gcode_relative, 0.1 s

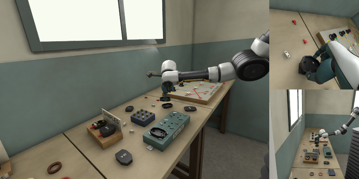R 438 -503 66, 0 1 -100, 7 -100 -1, 27, tips 15 17 124, 15 75 125, 7 45 63, -10 43 56, -22 42 51. Base. Camera 423 279 375, 25 -92 -30, -97 -23 -9

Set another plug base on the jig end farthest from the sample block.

G91 G1 X-0.4 Y0.5 Z0.5 A0.0 B0.0 C0.0 S12.1
M100 (base) -22.9 -4.1 0.0
